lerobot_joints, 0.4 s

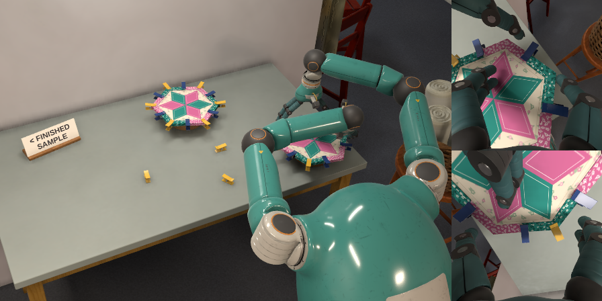R joints 126 61 -80 80 102 -93 -31, 601 -183 885, 0 1 -100, 21 98 1, 126, tips 0 -88 138, 12 86 139, -12 87 139. L joints 126 12 -71 85 54 -85 154, 508 -239 880, 57 -26 -78, -55 -82 -13, 98, tips 0 58 146, 12 -57 147, -12 -57 146. Torso joints 323. Base. Camera -693 833 2182, 65 -36 -67, -45 -89 5
{"right_j1.pos": 125.5, "right_j2.pos": 61.4, "right_j3.pos": -79.8, "right_j4.pos": 80.3, "right_j5.pos": 102.0, "right_j6.pos": -92.9, "right_j7.pos": -31.1, "right_grip.pos": 100, "right_thumb_x.pos": 0.0, "right_thumb_y.pos": -88.0, "right_thumb_z.pos": 137.5, "right_index_x.pos": 11.5, "right_index_y.pos": 86.2, "right_index_z.pos": 139.0, "right_middle_x.pos": -11.5, "right_middle_y.pos": 86.5, "right_middle_z.pos": 138.7, "left_j1.pos": 126.1, "left_j2.pos": 11.5, "left_j3.pos": -70.9, "left_j4.pos": 84.8, "left_j5.pos": 54.1, "left_j6.pos": -84.7, "left_j7.pos": 154.5, "left_grip.pos": 78, "left_thumb_x.pos": 0.0, "left_thumb_y.pos": 58.2, "left_thumb_z.pos": 145.6, "left_index_x.pos": 11.5, "left_index_y.pos": -56.9, "left_index_z.pos": 146.5, "left_middle_x.pos": -11.5, "left_middle_y.pos": -57.1, "left_middle_z.pos": 146.0, "t1.pos": 322.6, "forward.pos": 0.0, "left.pos": 0.0, "turn_left.pos": 0.0}

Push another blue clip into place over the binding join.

{"right_j1.pos": 123.7, "right_j2.pos": 61.2, "right_j3.pos": -80.0, "right_j4.pos": 80.7, "right_j5.pos": 101.0, "right_j6.pos": -91.4, "right_j7.pos": -31.0, "right_grip.pos": 100, "right_thumb_x.pos": 0.0, "right_thumb_y.pos": -87.9, "right_thumb_z.pos": 137.6, "right_index_x.pos": 11.5, "right_index_y.pos": 86.5, "right_index_z.pos": 138.9, "right_middle_x.pos": -11.5, "right_middle_y.pos": 86.8, "right_middle_z.pos": 138.8, "left_j1.pos": 124.4, "left_j2.pos": 12.2, "left_j3.pos": -70.7, "left_j4.pos": 85.0, "left_j5.pos": 54.2, "left_j6.pos": -82.8, "left_j7.pos": 154.8, "left_grip.pos": 76, "left_thumb_x.pos": 0.0, "left_thumb_y.pos": 58.0, "left_thumb_z.pos": 145.7, "left_index_x.pos": 11.5, "left_index_y.pos": -57.1, "left_index_z.pos": 146.3, "left_middle_x.pos": -11.5, "left_middle_y.pos": -51.2, "left_middle_z.pos": 149.0, "t1.pos": 322.2, "forward.pos": 0.1, "left.pos": 0.0, "turn_left.pos": 0.0}
